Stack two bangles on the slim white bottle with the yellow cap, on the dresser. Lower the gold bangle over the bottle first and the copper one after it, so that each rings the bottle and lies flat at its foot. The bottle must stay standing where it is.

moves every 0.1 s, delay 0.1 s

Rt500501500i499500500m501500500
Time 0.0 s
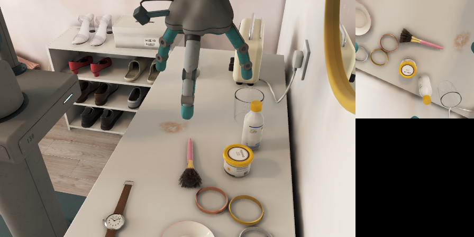C536 R509582389500600500524500597185t500394679i591553679m409553679e409489420

R502500498500502500500t500512500i490494500m510494500
R504501495500504500500
R507505490500505500500t500511499i491495499m509495499
R510510486500505500500t500507499i491495499m509495499
R513513485500506500500t500506500i490494500m509494500
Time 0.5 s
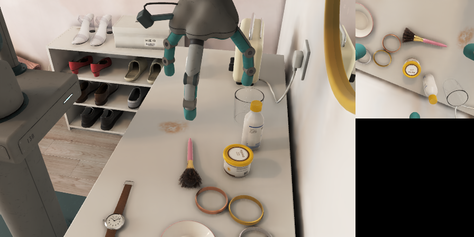C536 R512585385500600500531500595163t500409679i579546679m421546679e413491418

R513516485500506500500t500506500i490494500m510494500
R513519484500506500500t500506500i489494500m511494500
R512520484499506499500t500507500i490494500m510494500
R512520485499505499500t500507500i490494500m510494500
R512520485500505500500t500508500i489494500m511494500
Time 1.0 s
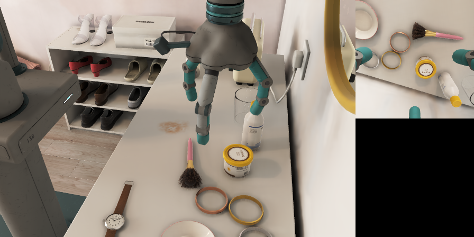C536 R519595377500600500541500591132t500419679i563536679m437536679e423497414

R511522486500506500500t500509500i490494500m511494500
R511521486500506499500t500509500i490494500m511494500
R510522486500505499500t500509500i490494500m510494500
R510522487499505499500t500509500i490494500m510494500
R511522488499506499500t500511500i496498500m504497500
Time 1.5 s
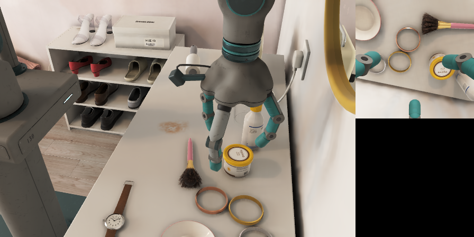C536 R525608369500600500551500586100t500433679i548528679m452528679e432504410

R510522487500506500500t500512500i496498500m504498500
R510523487500506500500t500512500i497498500
R510523488500506499500t500501500m503499500
R509523489499505499500t500506499i488493497m512493497
R508523490499505500500t500504500i499500500m501499500
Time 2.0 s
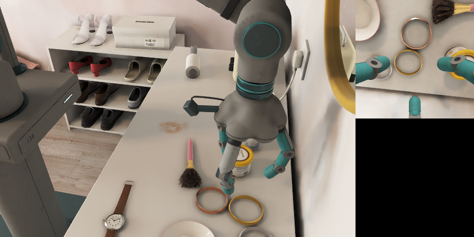C536 R531620362500600500560500580083t500444679i542524679m458525679e441512406

R507521491500506500500t500509499i492496498m507496498
R505518493500506499500t500502500i505503501m495503501
R503514495500505499500i504502501
R502510497
R501506499500501500500
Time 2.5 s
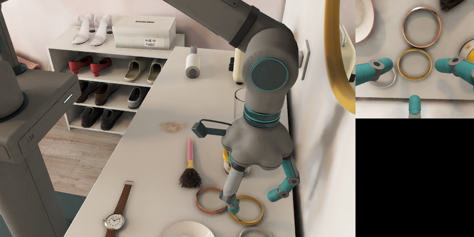C536 R533630358500600500567500574079t500450678i542525679m458525678e445518403

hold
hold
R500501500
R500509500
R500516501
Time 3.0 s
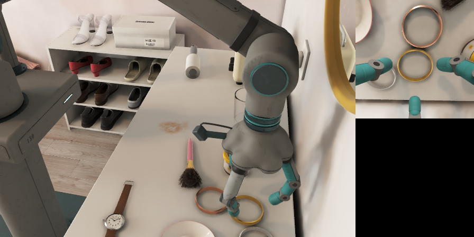C536 R533632358500600500568500574080t500450678i543525679m457525678e446519403

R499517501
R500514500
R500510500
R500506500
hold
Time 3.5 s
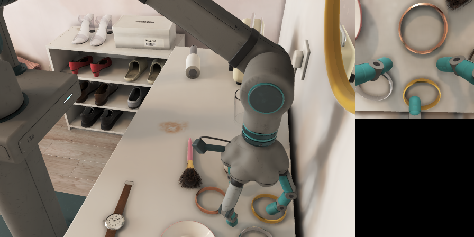C536 R533639359500600500568500574080t500450678i543525679m457525678e448522403

hold
hold
R500497500500507499500
R500494500500514499500
R500490500500516500500
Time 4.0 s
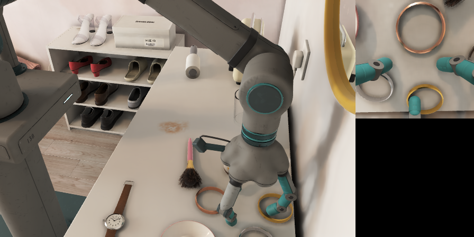C536 R533638358500600500575499566080t500450678i543525679m457525678e447521403

R500486500500516501500
R500482500500515500500
R501480500500515500500
R503479500500515500500
R505480501500515500500
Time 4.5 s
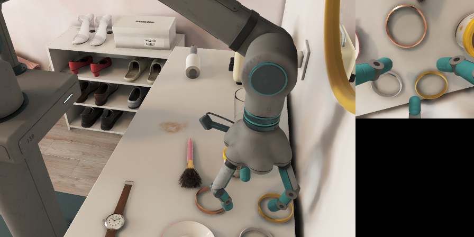C536 R534628359500600500591500540080t500450678i543525679m457525678e445518403

R510485501500515500500
R515491501500516501500
R517501501500516501500
R516510501500515500500
R513516502500515498500
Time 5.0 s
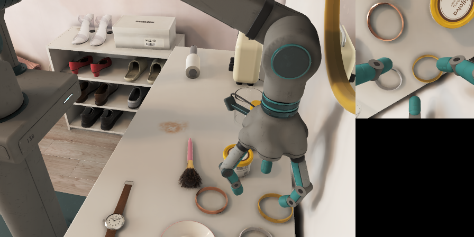C536 R541626359499600500599501511080t500450678i543525679m457525678e450523403

R512517501500515496500
R509517501500515497500
R506515501499515497500
R504513501500515497500
R503510500500515498500
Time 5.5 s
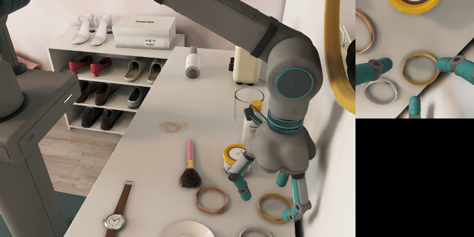C536 R546635360504600499598495481080t500450678i543525679m457525678e452527403

R501508499500512499500
R500506500500508500500
R500506500500504500500
R501507500
R500504500
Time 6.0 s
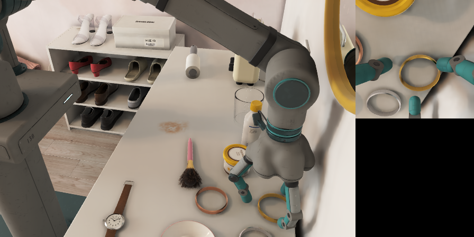C536 R547639359505600498595495468080t500450678i543525679m457525678e454529403

hold
hold
hold
R500494500
R500489500
R500488500
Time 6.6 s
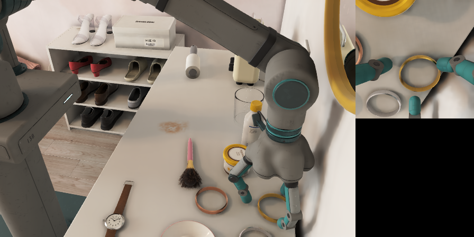C536 R547637359505600498595495468080t500450678i543525679m457525678e453528403

R500490500
R500493500
R500496500
hold
hold
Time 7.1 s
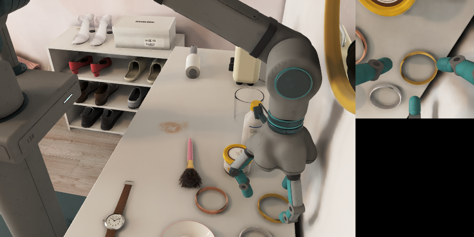C536 R547634359505600498595495468080t500450678i543525679m457525678e452527404

hold
R502505500500500499500
R504510500500500498500
R503511500
R503508500500500498500
R501505500
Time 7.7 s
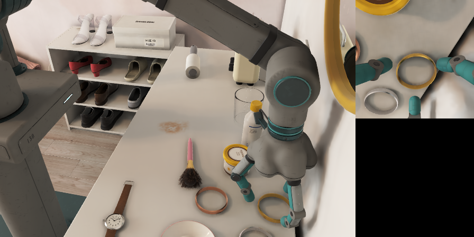C536 R548638359507600498594493468080t500450678i543525679m457525678e453528403

R500503500
hold
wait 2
Rt500511501i490494500m510494501
hold
Rt500511500i489494500m510494500
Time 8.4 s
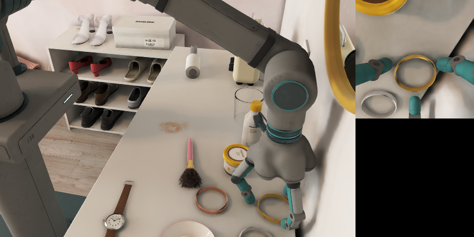C536 R548639359508600498594492468071t500455679i539523679m461523679e453529403

Rt500502499i497498499m503498499
Rt500505498i494496497m506496497
hold
Rt500507499i493496498m507496498
Rt500507498i491496497m508495497
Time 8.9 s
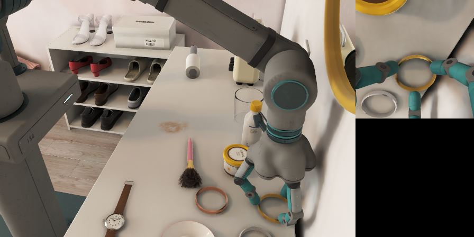C536 R548639359508600498594492468058t500461679i534519679m467519678e453529403

Rt500508498i490495497m509495497
Ri489494496m510494496
Rt500508498i488494496m511493496
R499495502500500501500t500505498i488494495m511494495
R499483506t500506498i487493495m512493495
R500468515500500502500t500507497i486493494m514493494
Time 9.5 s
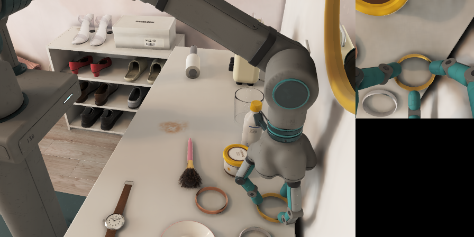C536 R548637360507600498594493468053t500465678i533518678m468517678e453527404

R499460524501500503500
R499459532501500504500t500509496i484492493m516492493
R499459536501500504500
R498461539501500504500t500511496i482491492m518491492
R498464540
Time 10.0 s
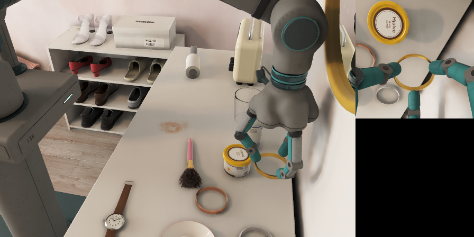C536 R548615376501600500595498468053t500465677i533517678m468517678e448518412

R498467542
R497468544
R497471546
R497476547
R498488540
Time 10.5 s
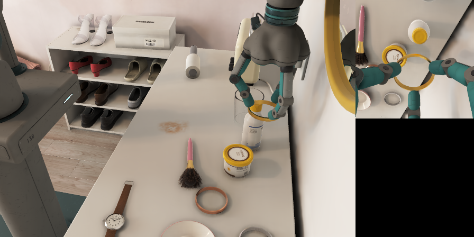C536 R546598401500600500595500468053t500465678i533517678m468517678e442510423

R499503527
R499510514
hold
hold
hold
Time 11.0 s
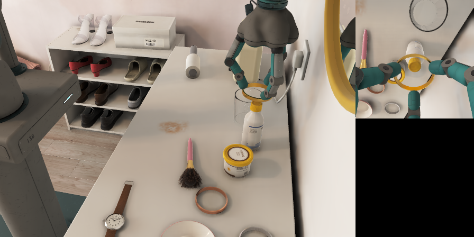C536 R546598411500600500595500468053t500465678i533517678m468517678e441509425

R500500500
R500508500
R499522499
R499537499
R500546499
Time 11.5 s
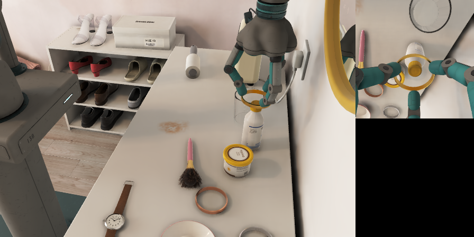C536 R546608411499600500595501468053t500465678i533517678m468517678e443511425

R500549499
R499550500
R499544500
R500535500
R500523500
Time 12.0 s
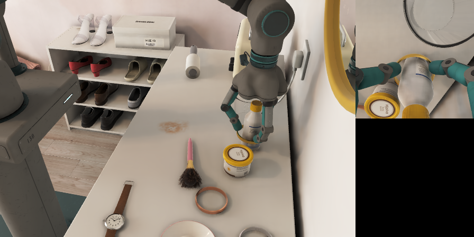C536 R546633411499600500595501468053t500465678i533517678m468517678e449519425

R500514500
R500507500
hold
hold
hold
hold
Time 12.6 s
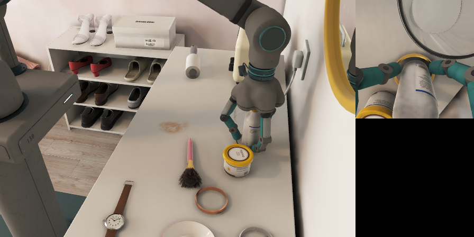C536 R545637411500600500595500468053t500465678i533517678m468517678e450521425

R500500500t500509496i484492493m516492493
R500501500t500500499i494498497m505498497
Rt500489501i506505500m493505500
Rt500485502i511508501m489508501
Rt500485502i513509502m487509502
Rt500493501i508505501m492505501
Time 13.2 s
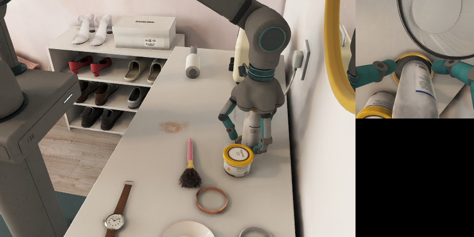C536 R546637411500600500595500468076t500451679i541523679m459523679e450521425

Rt500498500m497502500
R500495500
R500484500
R500472500
R500460500
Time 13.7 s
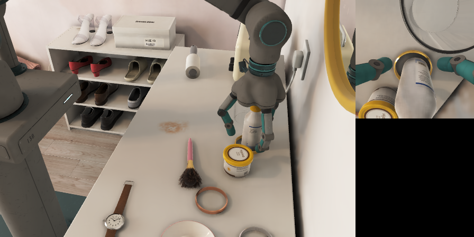C536 R546631411500600500595500468082t500449679i544525679m456525679e448518425

R500452500
R500450500
R498453496
R492458487
R485468476500497500500
